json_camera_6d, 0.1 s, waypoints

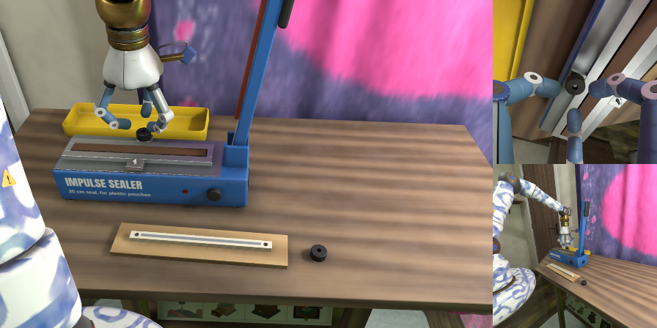R -179 -67 715, -4 76 65, -10 64 -76, 34, tips 0 -25 132, 21 12 132, -22 12 132. Base. Camera 527, 3 -76 -65
{"arm": {"position": [-0.179, -0.067, 0.715], "rotation": [0.994, 0.096, -0.053, -0.103, 0.645, -0.758], "gripper": 0.034, "thumb": [0.000, -0.025, 0.132], "index": [0.021, 0.012, 0.132], "middle": [-0.022, 0.012, 0.132]}, "base": [0.000, 0.000, 0.000]}

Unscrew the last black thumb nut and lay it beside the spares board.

{"arm": {"position": [-0.180, -0.054, 0.726], "rotation": [0.995, 0.088, -0.043, -0.090, 0.648, -0.757], "gripper": 0.033, "thumb": [0.000, -0.025, 0.132], "index": [0.020, 0.011, 0.131], "middle": [-0.022, 0.012, 0.132]}, "base": [0.000, 0.000, 0.000]}
